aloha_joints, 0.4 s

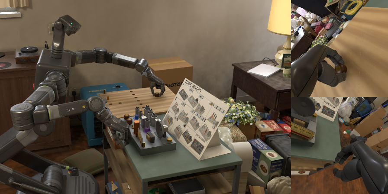R joints 106 114 -91 126 69 -59 32, 366 -504 131, 5 -4 -100, 97 -25 5, 18, tips 15 30 124, 23 63 125, 6 63 126, -10 40 66, -22 39 59. L joints 89 45 -86 78 63 -52 33, 670 265 34, 0 1 -100, -99 14 0, 22, tips 15 -27 124, 24 -63 125, 6 -66 125, -10 -41 64, -21 -40 58. Torso joints 164. Base. Camera 242 -2029 1006, 14 91 -39, 99 -15 1
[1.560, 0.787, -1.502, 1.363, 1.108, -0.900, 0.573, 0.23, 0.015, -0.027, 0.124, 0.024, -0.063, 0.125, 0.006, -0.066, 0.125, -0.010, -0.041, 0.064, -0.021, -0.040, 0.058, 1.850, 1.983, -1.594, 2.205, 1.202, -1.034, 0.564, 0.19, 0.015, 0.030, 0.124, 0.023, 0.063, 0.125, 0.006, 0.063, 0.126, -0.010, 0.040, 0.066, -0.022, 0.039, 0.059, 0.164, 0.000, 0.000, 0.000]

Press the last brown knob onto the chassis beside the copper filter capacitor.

[1.583, 0.793, -1.492, 1.387, 1.116, -0.934, 0.577, 0.06, 0.017, -0.052, 0.116, 0.022, -0.049, 0.121, 0.006, -0.053, 0.119, -0.010, -0.041, 0.059, -0.021, -0.040, 0.055, 1.850, 1.983, -1.594, 2.205, 1.202, -1.033, 0.563, 0.19, 0.015, 0.030, 0.124, 0.024, 0.063, 0.125, 0.006, 0.063, 0.126, -0.010, 0.040, 0.066, -0.022, 0.039, 0.059, 0.164, 0.000, 0.000, 0.000]
